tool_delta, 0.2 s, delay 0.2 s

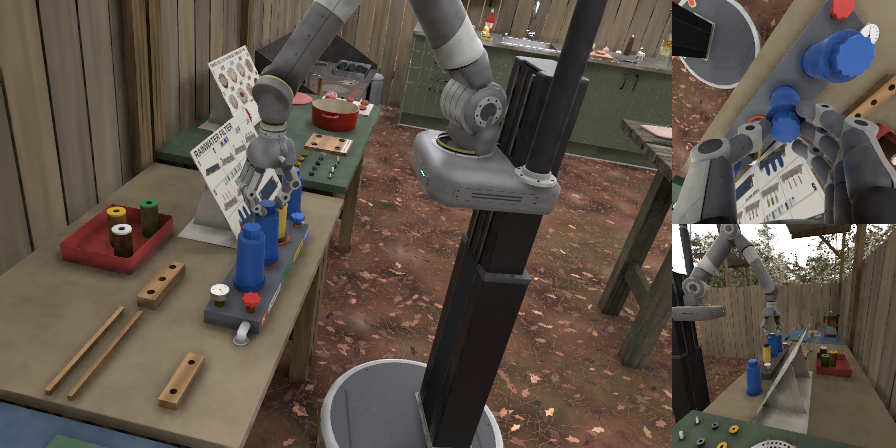R -94 602 1169, 0 100 0, -90 0 -44, 36, tips 0 -29 175, 30 24 176, 0 31 179, -30 23 177. Base. Camera 813, 6 48 87, 99 -12 0

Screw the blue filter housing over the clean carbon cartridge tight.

R502501500500500601485t500507498i500500500m500491498r500501500 B500500500
